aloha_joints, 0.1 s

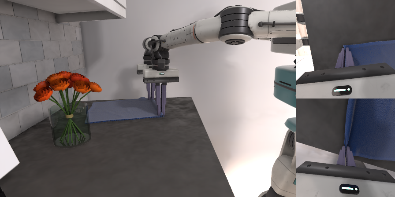R joints 98 30 -116 49 -70 76 -86, 623 -312 15, 3 1 -100, 98 21 4, 5. L joints 94 -10 -105 42 103 -81 -27, 566 -46 15, 4 1 -100, 98 21 4, 5. Torso joints 379. Camera 530 831 276, 9 -97 -23, -100 -8 -6
[1.636, -0.173, -1.840, 0.728, 1.792, -1.416, -0.478, 0.04, 1.717, 0.515, -2.030, 0.861, -1.217, 1.335, -1.501, 0.04, 0.379]

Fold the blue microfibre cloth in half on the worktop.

[1.660, -0.119, -1.831, 0.833, 1.792, -1.418, -0.444, 0.00, 1.757, 0.561, -2.039, 0.979, -1.233, 1.328, -1.432, 0.00, 0.378]
